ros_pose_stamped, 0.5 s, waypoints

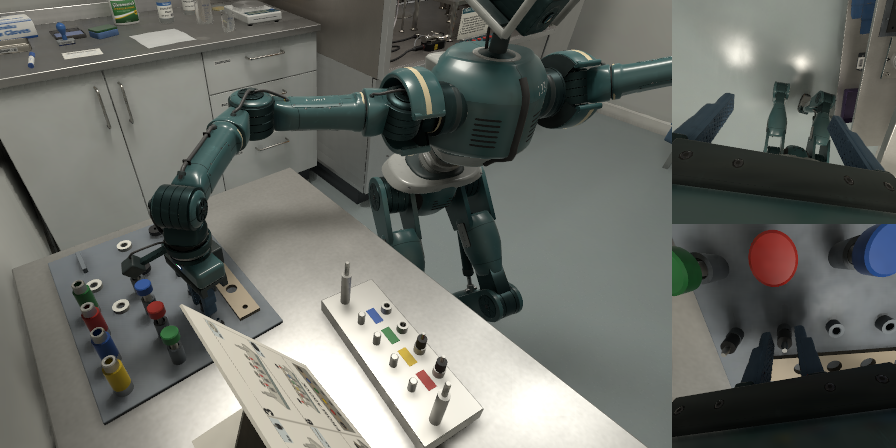R 258 -692 37, -1 -1 -100, -90 -44 1, 26. L 377 177 289, 0 0 -100, 0 -100 0, 110. Base. Camera 775 -654 606, -72 28 -63, 35 94 3
right_pose: {position: {x: 0.2582, y: -0.6925, z: 0.0372}, orientation: {x: 0.848, y: -0.531, z: 0.000, w: 0.004}}
right_gripper: {position: 0.0256}
left_pose: {position: {x: 0.3770, y: 0.1772, z: 0.2893}, orientation: {x: 1.000, y: 0.000, z: 0.001, w: 0.000}}
left_gripper: {position: 0.1100}
base: {forward: 0.0000, left: 0.0000, turn_left: 0.000}

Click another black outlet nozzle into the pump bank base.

right_pose: {position: {x: 0.2582, y: -0.6925, z: 0.0373}, orientation: {x: 0.848, y: -0.531, z: 0.000, w: 0.004}}
right_gripper: {position: 0.0000}
base: {forward: 0.0000, left: 0.0001, turn_left: 0.000}
